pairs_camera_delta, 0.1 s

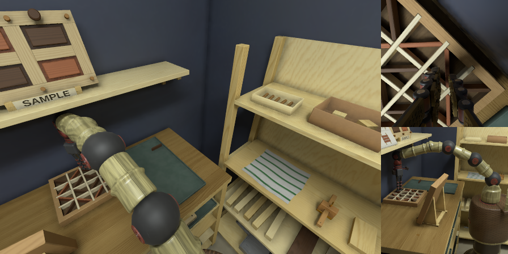R -545 200 916, 0 81 59, 6 -58 81, 13. Base. Camera 774, 1 -81 -59

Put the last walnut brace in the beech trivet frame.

position x=+49 y=+2 z=-15 rotation rx=+0.0 ry=-2.0 rz=-1.5 | base forward=+0 left=+0 turn_left=+0.0
